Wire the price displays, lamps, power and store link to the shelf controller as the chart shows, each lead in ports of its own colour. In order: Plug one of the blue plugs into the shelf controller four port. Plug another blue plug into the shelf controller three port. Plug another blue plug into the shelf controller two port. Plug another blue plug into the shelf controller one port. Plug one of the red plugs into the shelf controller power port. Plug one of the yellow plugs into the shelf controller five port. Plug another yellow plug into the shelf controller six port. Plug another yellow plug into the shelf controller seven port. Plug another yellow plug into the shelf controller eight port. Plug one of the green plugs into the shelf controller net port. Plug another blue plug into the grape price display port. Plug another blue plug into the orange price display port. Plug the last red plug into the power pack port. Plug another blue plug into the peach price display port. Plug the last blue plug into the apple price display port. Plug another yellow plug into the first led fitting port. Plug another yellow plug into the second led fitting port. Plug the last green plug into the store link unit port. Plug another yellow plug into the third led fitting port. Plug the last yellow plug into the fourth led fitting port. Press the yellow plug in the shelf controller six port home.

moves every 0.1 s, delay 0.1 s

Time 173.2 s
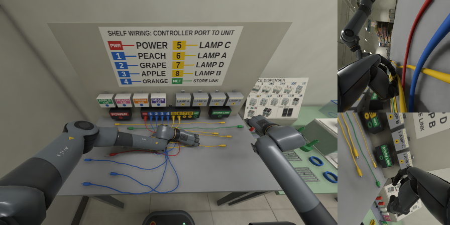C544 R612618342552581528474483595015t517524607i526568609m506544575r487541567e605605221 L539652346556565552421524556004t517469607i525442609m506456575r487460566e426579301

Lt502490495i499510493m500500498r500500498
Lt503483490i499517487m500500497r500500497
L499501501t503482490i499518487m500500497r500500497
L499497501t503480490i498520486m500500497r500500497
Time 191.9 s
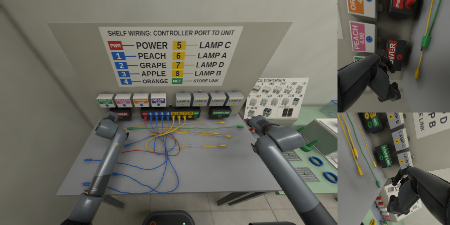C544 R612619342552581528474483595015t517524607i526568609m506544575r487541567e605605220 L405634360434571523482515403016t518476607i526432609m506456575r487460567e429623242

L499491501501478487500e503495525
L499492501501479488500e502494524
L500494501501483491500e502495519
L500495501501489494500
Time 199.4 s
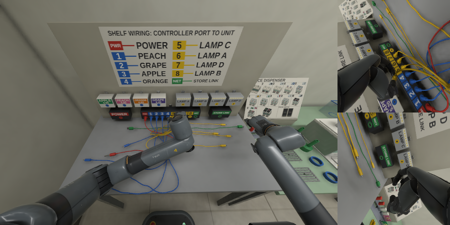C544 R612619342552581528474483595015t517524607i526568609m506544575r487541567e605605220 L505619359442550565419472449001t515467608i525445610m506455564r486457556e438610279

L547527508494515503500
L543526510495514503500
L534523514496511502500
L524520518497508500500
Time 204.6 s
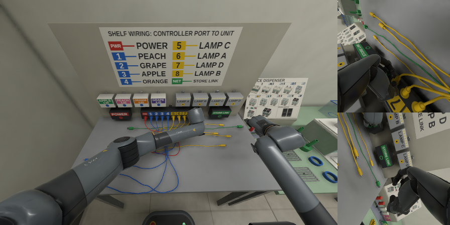C544 R612619342552581528474483595015t517524607i526568609m506544575r487541567e605605221 L536640382463559572409461485001t516470610i524449607m506455563r486457556e461591295

L498502503
L498502500
L498502494
L498502488i499516488
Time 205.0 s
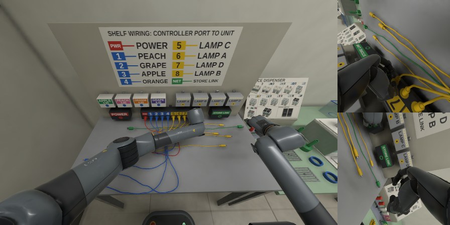C544 R612619342552581528474483595015t517524607i526568609m506544575r487541567e605605220 L536640381463559572409461485001t515469610i524449608m506455563r486457556e460592294

L500501483
L501500482t505483491i499514490
L501499483t506484492
L501500488
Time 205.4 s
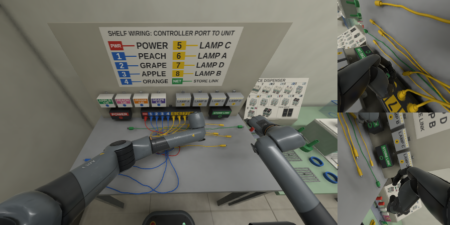C544 R612619342552581528474483595015t517524607i526568609m506544575r487541567e605605220 L536640375463559572409461485000t514458604i524454605m506455563r486457556e457595293

R500500500 L500500495t505494499i500503499m500500501r500501501
L499500499t505495499i500502499m500501503r500501502
Lt505495499i500502499m500501504r500501503
L500500500m500500501r500500501
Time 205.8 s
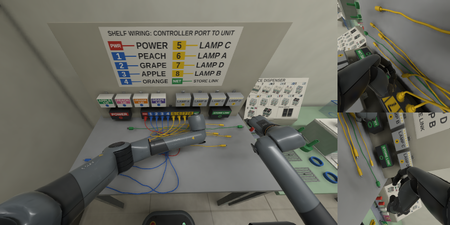C544 R612619342552581528474483595015t517524607i526568609m506544575r487541567e605605220 L536640371463559572409461485000t514458606i524453607m506456565r487458558e456596292

L500500500t504496498i500502498m500500497r500499498
Lt503499499i500500499m500500497
Lt502501500i500499500m500500497r500499498
Lt502501500i500499501m500500501r500501501
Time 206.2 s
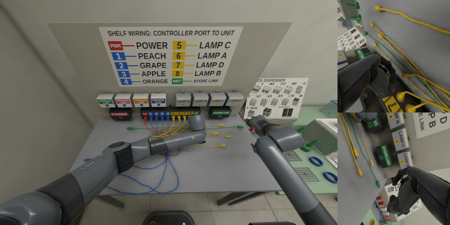C544 R612619342552581528474483595015t517524607i526568609m506544575r487541567e605605220 L536641371463559572409461485000t515459607i524451608m506456563r486457556e456596292

Li500499500m500500503r500501502
L501501499500502497500t501502500i500496501m500500504r500502504
L502503499500504493500t501509500i501489501m500500506r500501505
L504506499500507486500t501513500i501484501m500500506r500501505
L506508499500510480500t501512501i501487501m500500506r500500506
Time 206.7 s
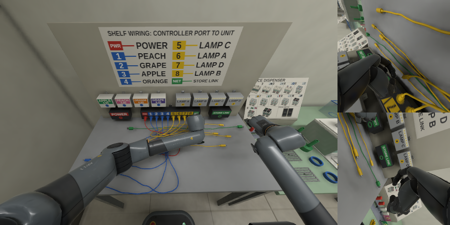C544 R612619342552581528474483595015t517524607i526568609m506544575r487541567e605605220 L537641371468561573407465488000t516463607i525446609m506456568r487459560e453597291

L506510498500511478500m500500505r500501505
L506510498501511479500t500502500i500498500
L502509500501509483500
L496508502500507488500
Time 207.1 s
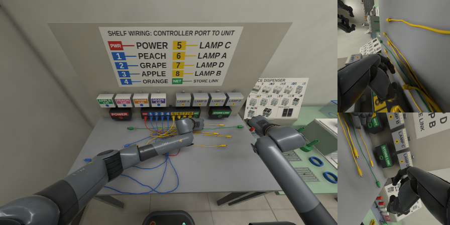C544 R612619342552581528474483595015t517524607i526568609m506544575r487541567e605605220 L541645371499565576400496502013t517474608i526433609m506456575r487460567e445603287

L491506503500504493500t501499500i500501500
L488504504
L486502504
L486501503
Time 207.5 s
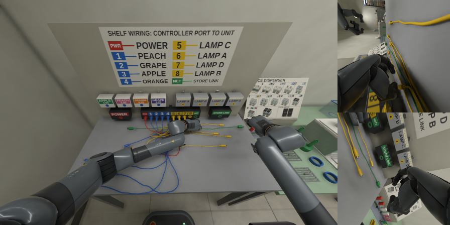C544 R612619342552581528474483595015t517524607i526568609m506544575r487541567e605605220 L538648372511564576401507508013t517474607i526434609m506456575r487460567e439604285

L488501503
L492500502
hold
L499500500
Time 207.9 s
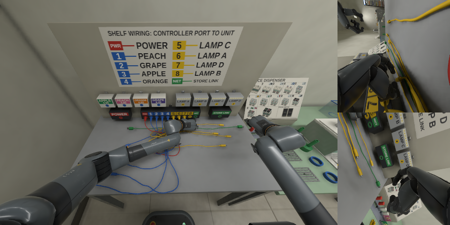C544 R612619342552581528474483595015t517524607i526568609m506544575r487541567e605605220 L533648373511564576401507509012t517473607i526434609m506456575r487460567e435603286

Lt500501500
hold
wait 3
L499502501
L499504502
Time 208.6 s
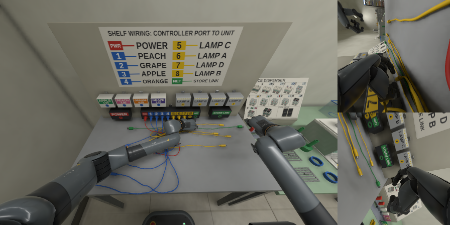C544 R612619342552581528474483595015t517524607i526568609m506544575r487541567e605605220 L532648373511564576401507508012t517474607i526434609m506456575r487460567e435603286

L500506503
L500508503
L499507502
L499505502
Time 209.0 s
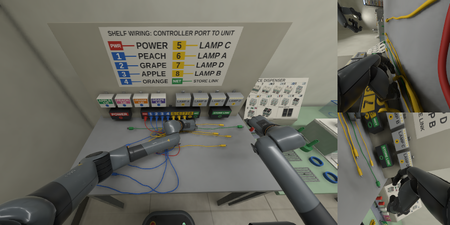C544 R612619342552581528474483595015t517524607i526568609m506544575r487541567e605605220 L532651374511564576401507508013t517474607i526434609m506456575r487460567e436603286

hold
L500501500t500499500
hold
hold
hold
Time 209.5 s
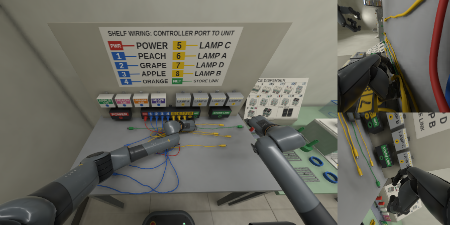C544 R612619342552581528474483595015t517524607i526568609m506544575r487541567e605605220 L532652375511564576401507509012t517473608i526434609m506456575r487460567e437603286

Lt500495500i500505500
hold
Li500505500
Li500506500
Lt500499500
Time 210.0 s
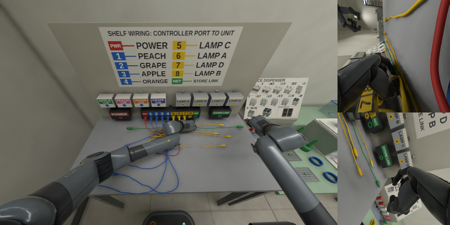C544 R612619342552581528474483595015t517524607i526568609m506544575r487541567e605605220 L532652375511564576401508509006t517469608i525438609m506456575r487460567e437603286

Lt500499500i500506499
Lt500502500i500502499
Lt501493497i499509495m500500498r500500498
Lt502484492i499515490m500500497r500500497
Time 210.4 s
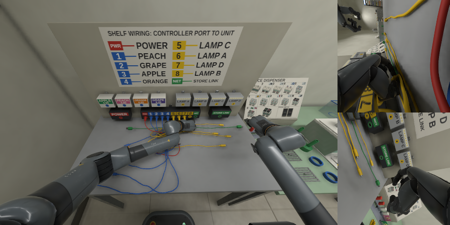C544 R612619342552581528474483595015t517524607i526568609m506544575r487541567e605605220 L532652375511564576401508509004t517469608i525442610m506456575r487460567e437603286

Lt503479489i498519487m500500497r500500497
L499500500m500500497r500500497
L499497500i498519486m500500497r500500497
L501494499t505481490i498520485m500500497r500500497
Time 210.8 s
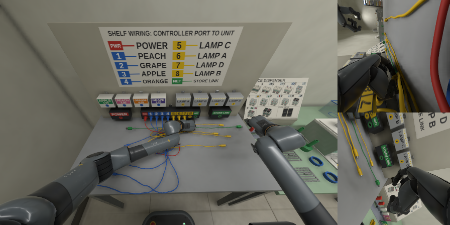C544 R612619342552581528474483595015t517524607i526568609m506544575r487541567e605605220 L532652375511564576401508509000t515466606i525443609m506456571r487460563e437603286

L504492497i498521485m500500497r500500497
L504493496
L502496497t506480490m500500497r500499497
hold
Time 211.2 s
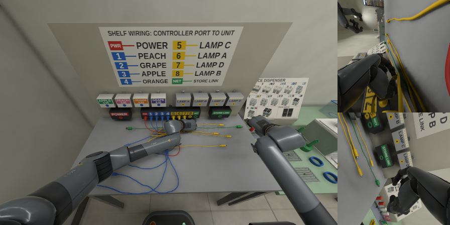C544 R612619342552581528474483595015t517524607i526568609m506544575r487541567e605605220 L534649373511564576401507509000t515466607i525444610m506456567r487460560e436603286

Lt506479489i498522484m500500497
Lr500499499
hold
hold
